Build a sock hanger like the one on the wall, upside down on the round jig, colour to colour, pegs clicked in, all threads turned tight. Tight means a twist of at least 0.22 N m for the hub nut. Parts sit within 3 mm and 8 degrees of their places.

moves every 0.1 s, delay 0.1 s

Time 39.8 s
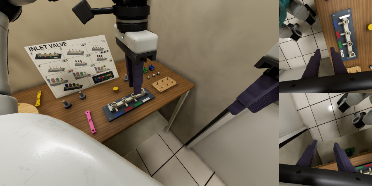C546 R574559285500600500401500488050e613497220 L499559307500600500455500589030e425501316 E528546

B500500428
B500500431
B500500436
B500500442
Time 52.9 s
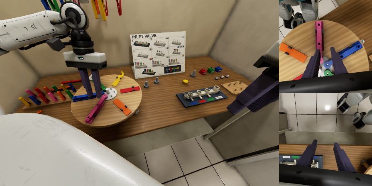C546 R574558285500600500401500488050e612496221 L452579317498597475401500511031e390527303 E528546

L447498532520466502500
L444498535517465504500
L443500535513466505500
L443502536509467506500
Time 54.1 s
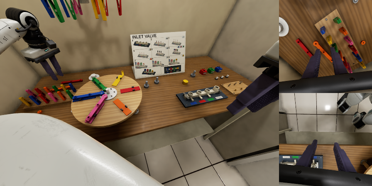C546 R574559285500600500401500488050e613496221 L383586359484599501487499401031e378541288 E528546

L476531515501469502500
L483528511501475502500
L490522507501484501500
L496512504501492500500
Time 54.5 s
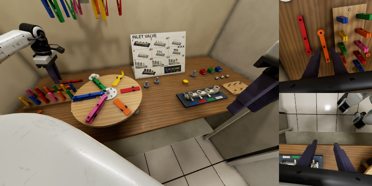C546 R574558285500600500401500488050e613496220 L373598365483598494529499404031e382538294 E528546

L499504502
hold
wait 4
L501500501
hold
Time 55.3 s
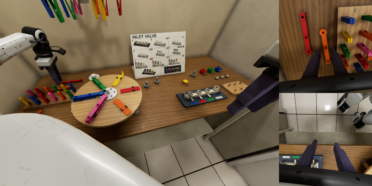C546 R574558285500600500401500488050e613496221 L372600365484598494533500406031e382538295 E528546

hold
hold
L500507499
L500514499
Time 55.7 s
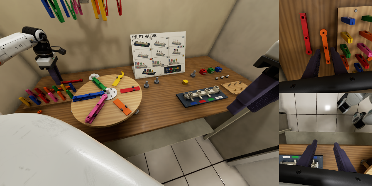C546 R574558285500600500401500488050e613496221 L373601366484598494533500406031e382538295 E528546

L500520499
L500522500
L500520500
L500516500
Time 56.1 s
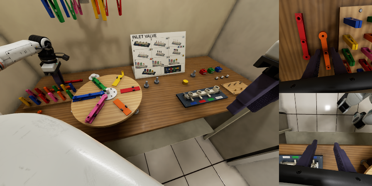C546 R574558285500600500401500488050e613496221 L373609365483598494533500406031e382539295 E528546

L500509500
L500502500
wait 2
L500500500500499500470
hold
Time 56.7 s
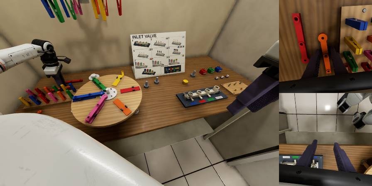C546 R574558285500600500401500488050e613496221 L373613365484598494533500406031e382539295 E528546

hold
hold
hold
hold
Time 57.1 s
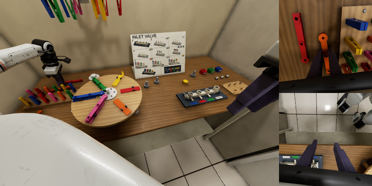C546 R574558285500600500401500488050e613496221 L373613365484598494534500406016e382539295 E528546

L500498500
L500488500
L502475500501501499500
L511458500506504495500
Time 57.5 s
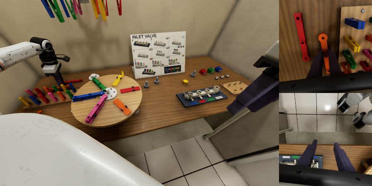C546 R574558285500600500401500488050e613496221 L373609365484599494534500406015e382539294 E528546

L521444499512506490500
L529439495514505487500
L534441490512503486500e493512483
L541448481509499486500e496514489
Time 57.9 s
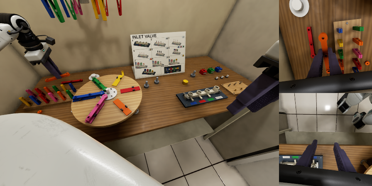C546 R574558285500600500401500488050e613496221 L383585364499599513528513405015e377542286 E528546

L546456472506494486500
L549466464503491487500
L550473459500489488500e494502484
L551478458499486490500e493495482
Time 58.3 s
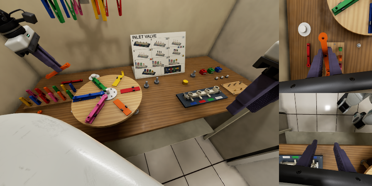C546 R574559285500600500401500488050e613496221 L403567351516596524540516410015e375548280 E528546

L553483457498484491500e494492484
L554487457497482493500e496486490
L555491458496480495500e498482499
L557496458495477497500
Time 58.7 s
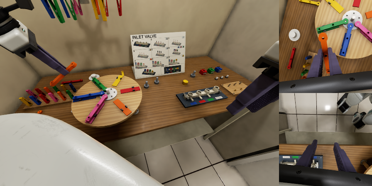C546 R574559285500600500401500488050e613497221 L425560333519594527564510423015e373545273 E528546

L556500459493475498500
L553504462491474498500
L551507465490473499500
L549510469489471499500e541478559
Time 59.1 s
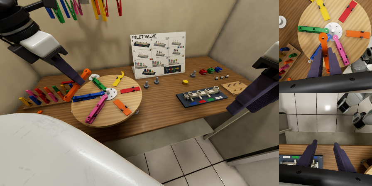C546 R574559285500600500401500488050e613497221 L449560316510596525588503453015e378537287 E528546

L547513473488467499500e543472548
L543516481487463499500e540471535
L536521493485458498500e529483523
L529527505483455497500e516499514
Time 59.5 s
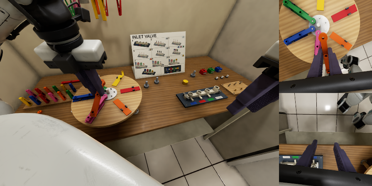C546 R574559285500600500401500488050e612497221 L468565307501599511600498503015e396526309 E528546

L521531517483455495500
L514530522486459494500
L509525518490470494500
L506517511494482496500
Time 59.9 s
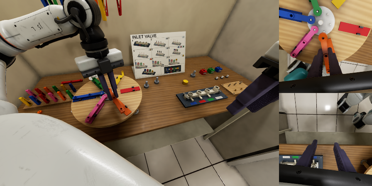C546 R574559285500600500401500488050e613496220 L476578313508599489579500561015e399528312 E528546

L503509505498492498500
L501503501
hold
hold
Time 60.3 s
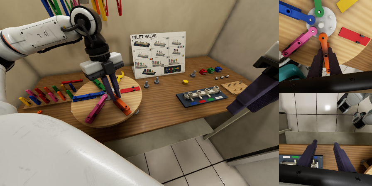C546 R574559285500600500401500488050e613496221 L477581315512598488572500570015e397531310 E528546

L500505501
L500511501
L500513500501500500500
L500511500
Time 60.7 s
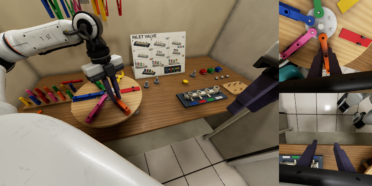C546 R574559285500600500401500488050e613496221 L477584316512599488572500570015e397532310 E528546

L500506500
hold
hold
L500500500500500500515
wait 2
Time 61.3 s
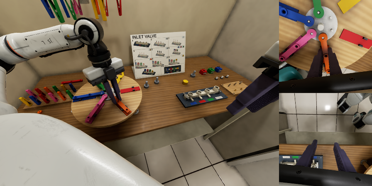C546 R574559285500600500401500488050e613496221 L477586316512599488572499570015e396533310 E528546

hold
hold
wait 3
L499490501
L494478502
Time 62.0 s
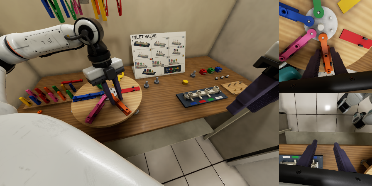C546 R574559285500600500401500488050e613496221 L477586316512599488572499570030e396533310 E528546

L476471502505499499500
L458470502511498497500
L450474504512499497500
L452481507510501498500
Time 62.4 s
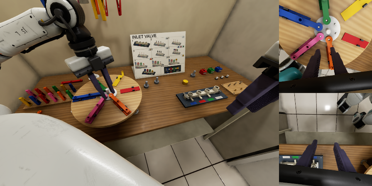C546 R574559285500600500401500488050e612496221 L467575317515599497571491570030e388533302 E528546

L455488513507503499500
L457494518505506500500
L459499523503508501500
L461503527502510501500e494510485
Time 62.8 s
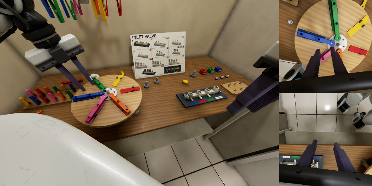C546 R574559285500600500401500488050e613497221 L447569322518598508573481565030e377540286 E528546

L461507529502512501500e496509488
L460509531503513501500e497507491
L457512535504517499500
L454517539505521498500
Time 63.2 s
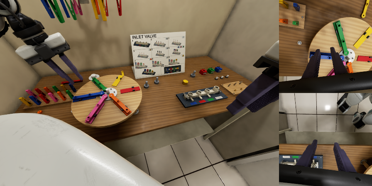C546 R574559285500600500401500488050e613496221 L429571334519598508584479551030e375543280 E528546

L453520541505524498500
L455522540504528498500
L459523539502534501500
L462523538500539504500
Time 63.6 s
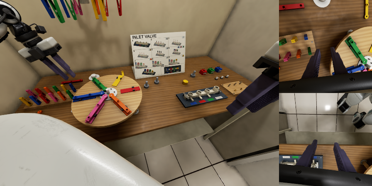C546 R574559285500600500401500488050e613497221 L409579351527596504595473516030e375542281 E528546

L466523535498543507500
L471522533499545510500
L474520531501546513500
L476518531502546514500e531493531
